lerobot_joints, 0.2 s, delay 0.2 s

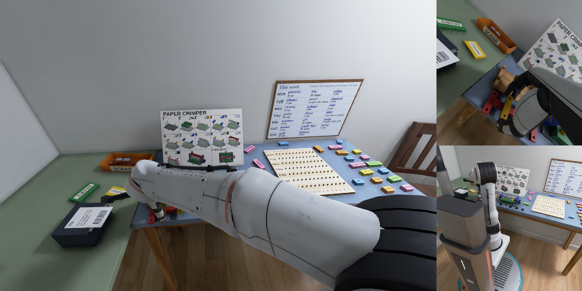R joints -46 -7 122 -47 48 48, 456 312 39, -1 0 -100, 99 11 -1, 67, tips 22 21 176, 34 109 178, 9 110 178, -14 57 90, -30 56 80. Torso joints 290. Base. Camera 29 148 577, 84 -9 -54, -11 -99 0
{"j1.pos": -45.8, "j2.pos": -7.2, "j3.pos": 121.7, "j4.pos": -47.4, "j5.pos": 48.0, "j6.pos": 48.3, "grip.pos": 49, "thumb_x.pos": 21.8, "thumb_y.pos": 21.4, "thumb_z.pos": 176.3, "index_x.pos": 33.7, "index_y.pos": 109.3, "index_z.pos": 177.8, "middle_x.pos": 9.1, "middle_y.pos": 109.9, "middle_z.pos": 177.7, "ring_x.pos": -13.7, "ring_y.pos": 56.9, "ring_z.pos": 89.8, "little_x.pos": -29.8, "little_y.pos": 56.4, "little_z.pos": 80.3, "t1.pos": 290.0, "forward.pos": 0.0, "left.pos": 0.0, "turn_left.pos": 0.0}

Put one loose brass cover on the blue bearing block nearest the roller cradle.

{"j1.pos": -45.9, "j2.pos": -8.3, "j3.pos": 120.0, "j4.pos": -46.6, "j5.pos": 50.7, "j6.pos": 45.4, "grip.pos": 38, "thumb_x.pos": 22.3, "thumb_y.pos": 33.2, "thumb_z.pos": 174.8, "index_x.pos": 32.7, "index_y.pos": 102.3, "index_z.pos": 177.8, "middle_x.pos": 9.1, "middle_y.pos": 102.9, "middle_z.pos": 176.9, "ring_x.pos": -13.6, "ring_y.pos": 57.9, "ring_z.pos": 83.1, "little_x.pos": -29.5, "little_y.pos": 58.1, "little_z.pos": 74.9, "t1.pos": 290.1, "forward.pos": 0.0, "left.pos": 0.1, "turn_left.pos": 0.0}
